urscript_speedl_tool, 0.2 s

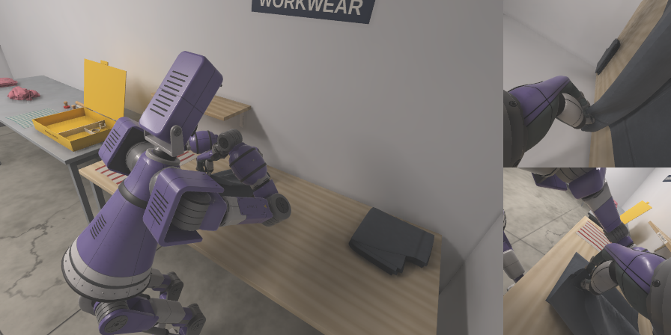R -141 618 894, 0 100 -1, -83 1 56, 1, tips 16 44 123, 22 60 124, 4 58 126, -13 55 121. L 89 731 1202, 56 81 19, -77 43 47, 1, tips 16 -37 125, 20 -54 125, 8 -52 127, -12 -47 122. Base. Camera 1639, 4 53 85, 100 -7 0

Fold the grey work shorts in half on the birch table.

speedl(in_tool([0.005, 0.114, 0.054, 0.00, 0.00, 0.00]), a=5) # right
rq_move(255) # right
set_thumb([0.000, 0.000, 0.000]) # right
set_index([0.000, 0.000, 0.000]) # right
set_middle([0.000, 0.000, 0.000]) # right
set_ring([0.000, 0.000, 0.000]) # right
speedl(in_tool([-0.007, 0.067, -0.005, 0.06, 0.10, -0.03]), a=5) # left
rq_move(255) # left
set_thumb([0.000, 0.000, 0.000]) # left
set_index([0.000, 0.000, 0.000]) # left
set_middle([0.000, 0.000, 0.000]) # left
set_ring([0.000, 0.000, 0.000]) # left
set_base([0.000, 0.000, 0.00])
